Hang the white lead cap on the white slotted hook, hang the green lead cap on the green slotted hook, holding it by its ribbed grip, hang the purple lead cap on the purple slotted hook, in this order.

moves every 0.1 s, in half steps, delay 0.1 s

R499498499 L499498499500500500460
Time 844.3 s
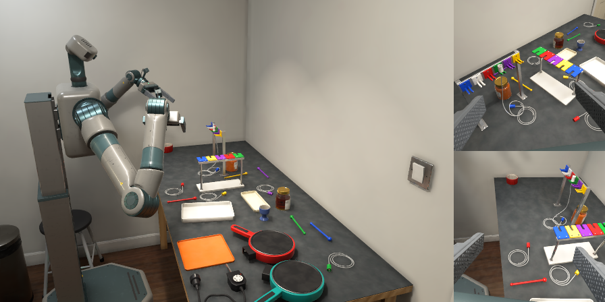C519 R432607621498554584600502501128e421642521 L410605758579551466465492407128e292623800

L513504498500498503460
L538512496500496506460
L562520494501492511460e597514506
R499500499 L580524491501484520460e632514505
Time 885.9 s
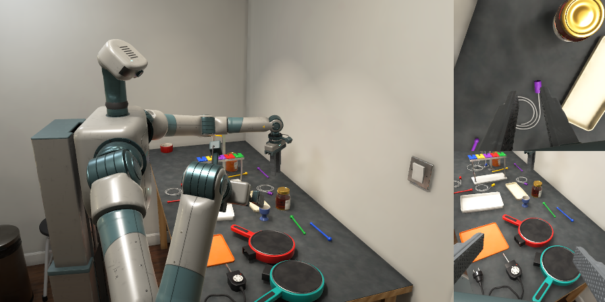C519 R501607458524554581596502471128e461642366 L557683668500600508434506425032e474614652

L487566499505512521500
L490544502
L493522502
hold
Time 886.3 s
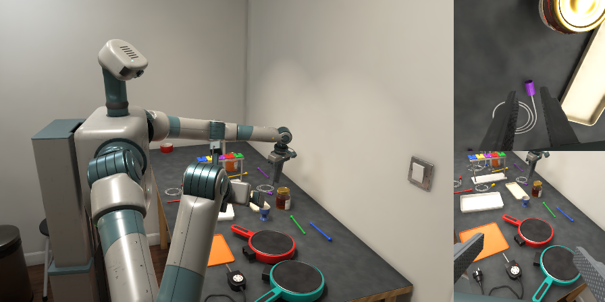C519 R501607458524554581596502471128e461642366 L555693668488599512429499430032e480616647

hold
hold
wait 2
L499498499
L500500500
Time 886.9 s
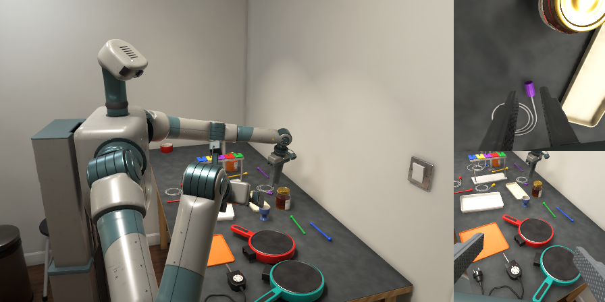C519 R501607458524554581596502471128e461642366 L555694668488599512429500430032e480616647

hold
hold
L499498499
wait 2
L493514505501498501500
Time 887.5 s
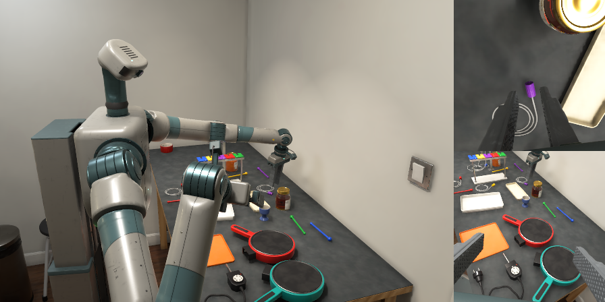C519 R501607458524554581596502471128e461642366 L556694668488599512429500430032e480616646

L488530508501496501500
L485548511501494501500
L485554511501494499500
L486554509
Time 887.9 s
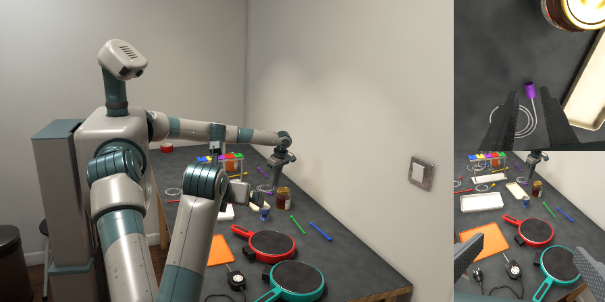C519 R501607458524554581596502471128e461642366 L554699669487598512430500428032e480619645

L489548509
L492538506500498500500
L493528505
L496514502
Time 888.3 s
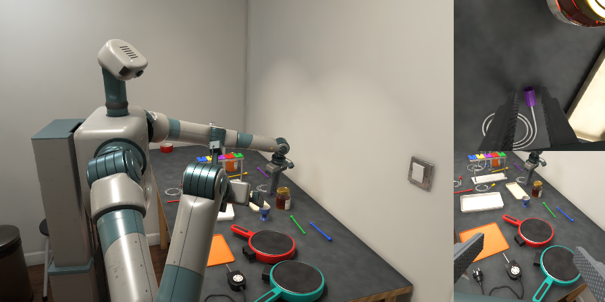C519 R501607458524554581596502471128e461642366 L553707671487598512432500427032e480622643

hold
hold
hold
L499498499500500500476
hold
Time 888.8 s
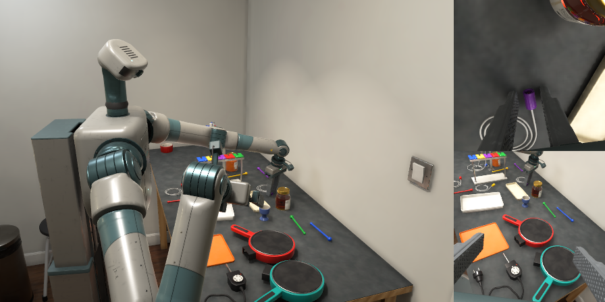C519 R501607458524554581596502471128e461642366 L553709671487598512432500427032e480623643

hold
hold
L496496499
L496482499
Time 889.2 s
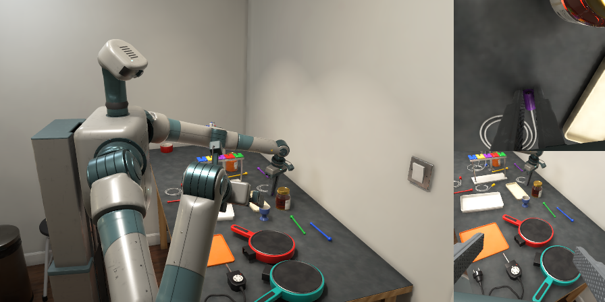C519 R501607458524554581596502471128e461642366 L553709671487598512432500427015e481623643

L496462502
L497436503501500499500
L496414504500498497500
L493390507501496493500
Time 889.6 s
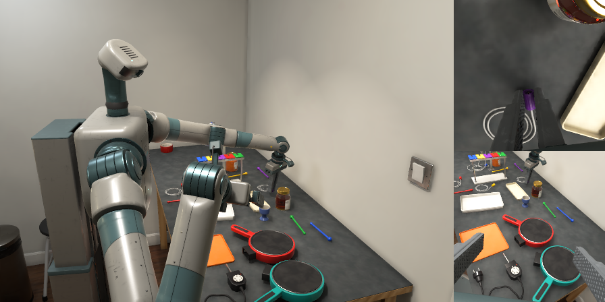C519 R501607458524554581596502471128e461642366 L553700671488598513432501427015e478619647

L492370512502494489500
L492352515505490483500
L492344515506486476500
L492338515507482471500
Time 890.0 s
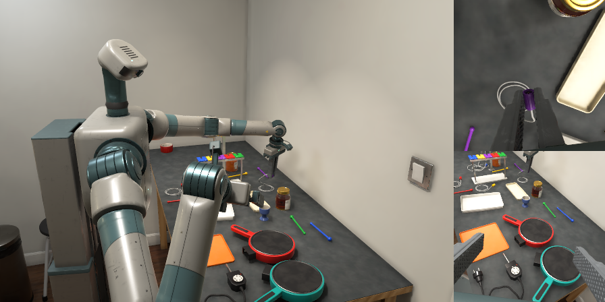C519 R501607458524554581596502471128e461642366 L552681673495599515435508424015e472612654

L491336516505480467500
L491334516505478464500
L493334517503478463500
L491334516503478463500
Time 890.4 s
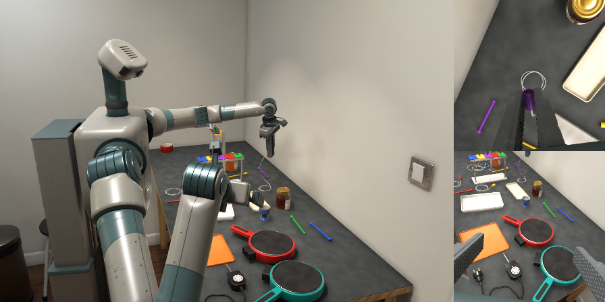C519 R501607458524554581596502471128e461642367 L551650676515597519449524417015e457601666

L493334517502478462500
L491334516501480460500
L494332516501480460500
L493332517499480459500
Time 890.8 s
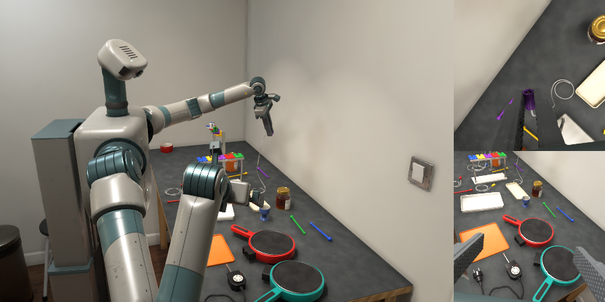C519 R501607458524554581596502471128e461642366 L550622679533591523467535412015e449593670

L493332517498480460500
L491332516496482459500
L491330516495482458500
L492330515495484458500
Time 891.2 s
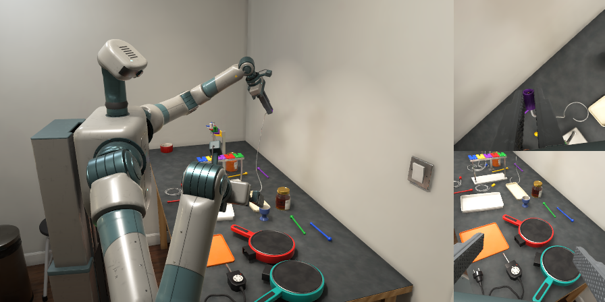C519 R501607458524554581596502471128e461642366 L549594682551582527486539409015e444587672

L494328516493484456500
L493328517492484458500
L490328518490484457500
L485330516490486457500
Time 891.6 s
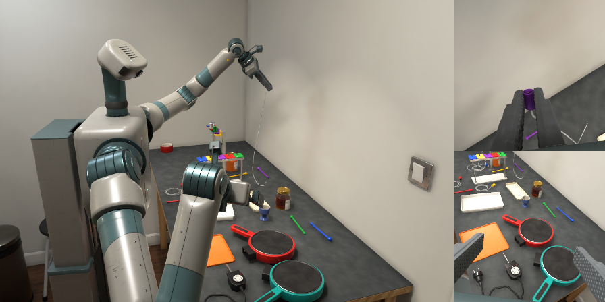C519 R501607458524554581596502471128e461642366 L548565685567569528504535407015e444580672

L477330514490488457500
L460334515489488455500
L440342516488490457500
L412364515488492457500
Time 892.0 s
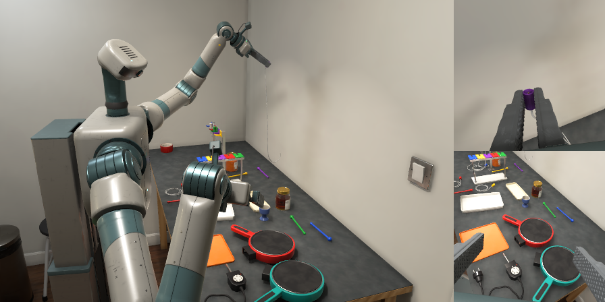C519 R501607458524554581596502471128e461642366 L544541688579554530516528405015e444575671

L386390514486492458500
L362426514486494458500
L349458513485496460500
L344482516485498463500
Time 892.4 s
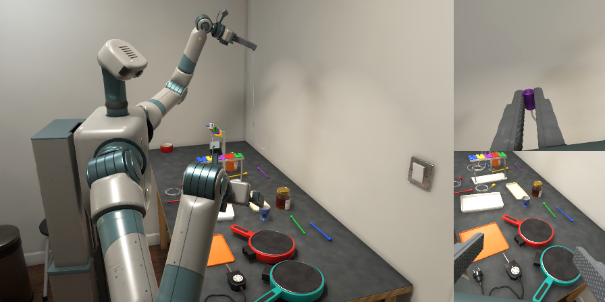C519 R501607458524554581596502471128e461642367 L525524690588536530526515405015e432575675

L344494519485500468500
L345498530489502477500e273514488
L344498540492502482500e293508471
L347498554495502488500e335516466
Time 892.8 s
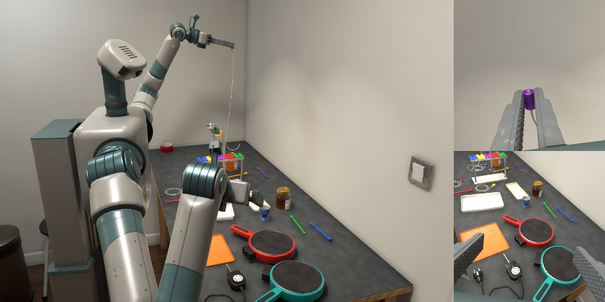C519 R501607459524554581596502471128e461642367 L496522695594520529529502404015e388580675

L353500570
L359510581
L365522586
L379552579
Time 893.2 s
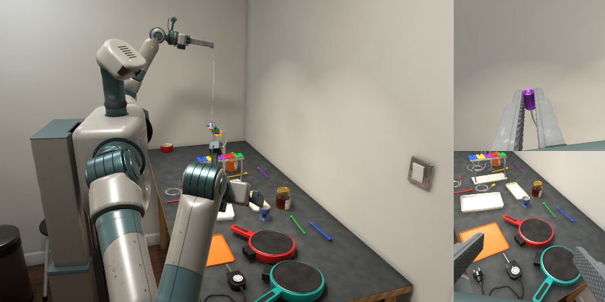C519 R501607458524554581596502471128e461642367 L472524708594517528528500404015e369584670

Re500502500 L392582570e415552460
L414614555e415568454
L436636539e426584453
L460652524
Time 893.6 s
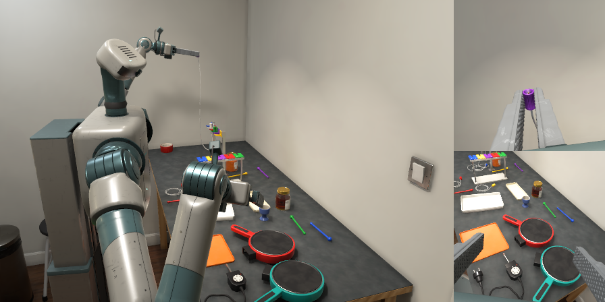C519 R501607459524554581596502471128e461642367 L456541719594517528529501404015e354594662

L477658514499500501500
L489662506e453588450
L494662500e463590451
L497662497
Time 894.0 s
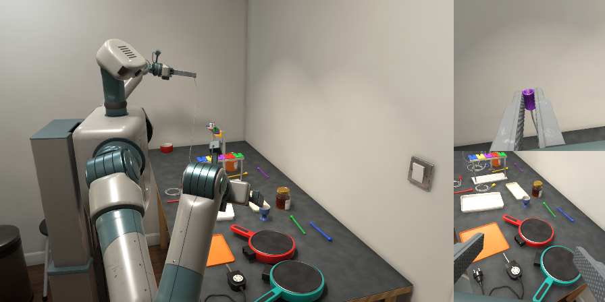C519 R501607458524554581596502471128e461642367 L454568721594517528529500404015e346610654

L498662496
L498662496e483586450
L499662499e492588452
L500660500e503590454
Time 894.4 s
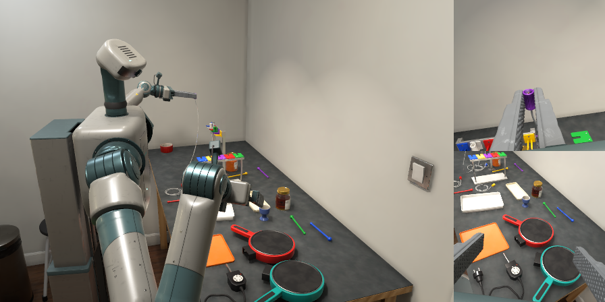C519 R501607458524554581596502471128e461642367 L454595721594517528529500404015e342625645

L502662504e509588457
L506660511e520586462
L511658521e531582471
L521646540e549570490
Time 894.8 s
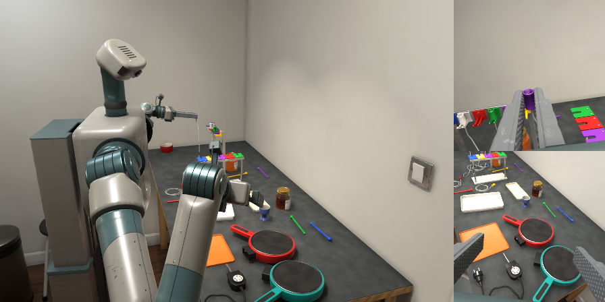C519 R501607458524554581596502471128e461642367 L454619722594517528529500404015e344636640

L532628558e564554512
L541590574
L545552582
L541520577
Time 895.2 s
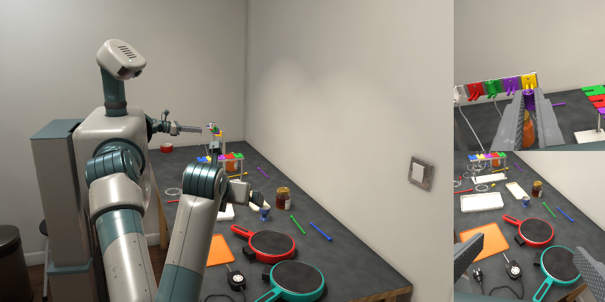C519 R501607459524554581596502471128e461642367 L461641734595517527528500404015e357647643

L532506563
L518500540
hold
hold
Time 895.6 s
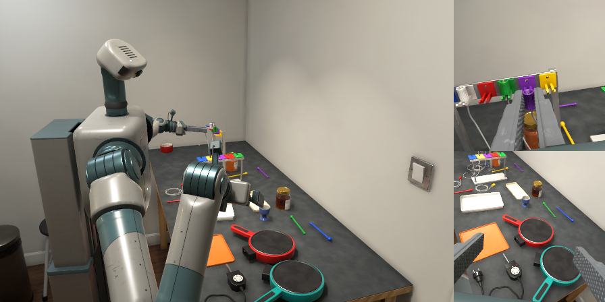C519 R501607459524554581596502471128e461642367 L466642742594518528528500404015e364644649

hold
hold
L499498499
hold
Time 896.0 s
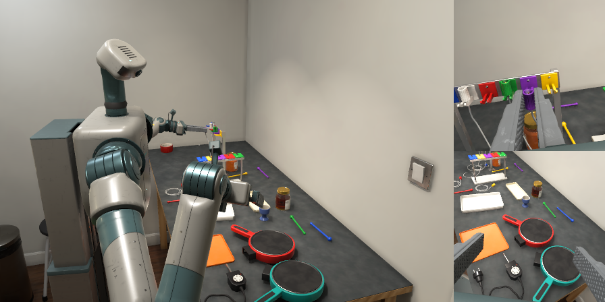C519 R501607459524554581596502471128e461642367 L466642742594518528529500404015e364644649

hold
hold
hold
hold
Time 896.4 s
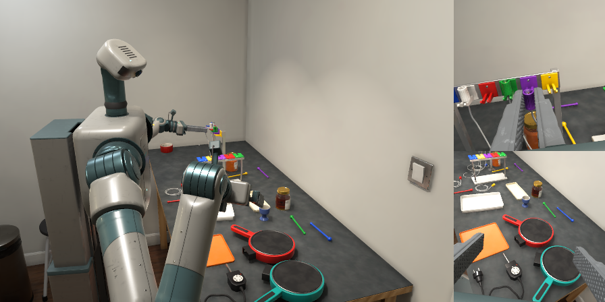C519 R501607459524554581596502471128e461642367 L466642742594518528529500404015e364644649

hold
L507498501
L516496503
L524496506
L529496507
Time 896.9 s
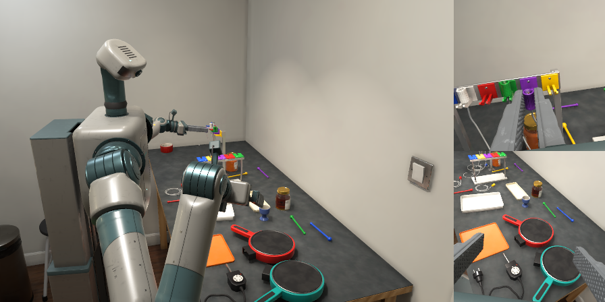C519 R501607459524554581596502471128e461642367 L468642743594518528528500404015e365644650

L530496508500498500500e523500513
L533496508
L533496508
L533496508
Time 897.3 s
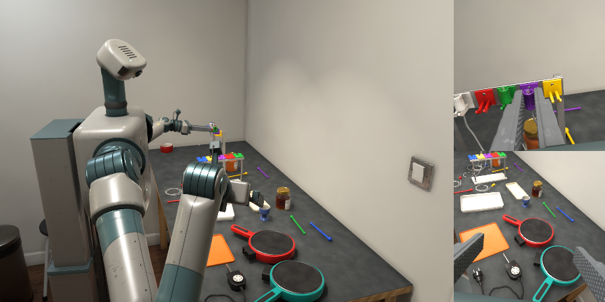C519 R501607459524554581596502471128e461642367 L474642745594518529529500404015e369643653

L529496510
L526498507
L522500506
L516504503
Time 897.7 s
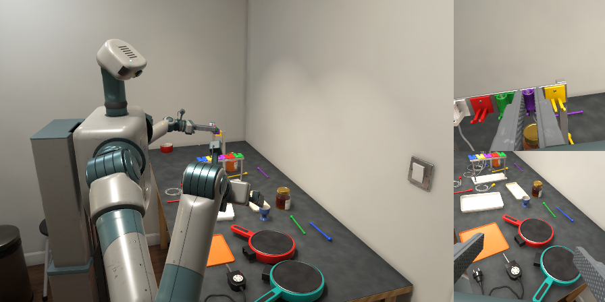C519 R501607459524554581596502471128e461642367 L479642747594518529529500404015e373642655

L510506501
L503508500
hold
hold
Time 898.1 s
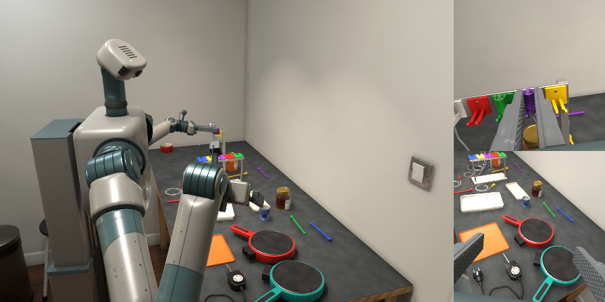C519 R501607459524554581596502471128e461642367 L480643747594518529529500404015e374643655

hold
hold
L499498499500500500517
hold
L497496497
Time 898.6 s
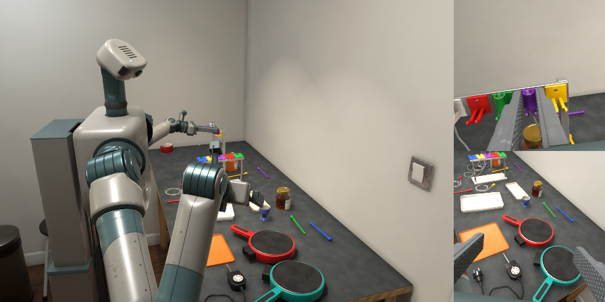C519 R501607459524554581596502471128e461642367 L480644747594518529529500404032e374643655

hold
hold
hold
L491496495
